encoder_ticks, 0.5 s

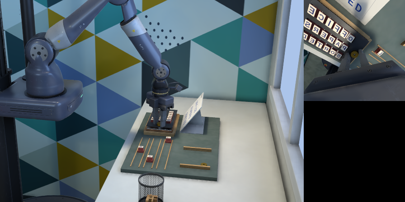R joints -10 57 89 0 34 -44, 503 78 64, -1 0 -100, 80 -59 0, 29. Torso joints 531. Base. Camera 736 -1555 785, -15 92 -36, 99 17 2
1935,2697,3065,2048,2433,1552,29,531,0,0,2048

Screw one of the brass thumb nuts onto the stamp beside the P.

1935,2697,3064,2048,2436,826,29,531,0,0,2048
